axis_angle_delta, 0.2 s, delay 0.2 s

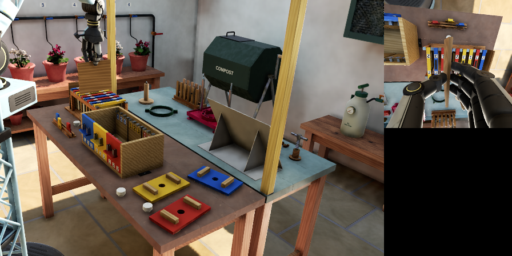R 763 -40 356, 7 6 -100, 60 79 9, 2, tips 0 -13 175, 30 13 178, 0 13 178, -30 13 178. Base. Camera -967 -970 832, 90 20 -40, 25 -97 7

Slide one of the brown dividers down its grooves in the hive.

position: -7.5 -7.7 0.1; rotation: -0.93 0.29 -0.20 0.6; gripper: 0.0; thumb: 0.0 1.5 -0.7; index: 0.0 -0.8 -0.3; middle: 0.0 -0.8 -0.3; ring: 0.0 -0.8 -0.3
base: 0.0 0.0 0.0
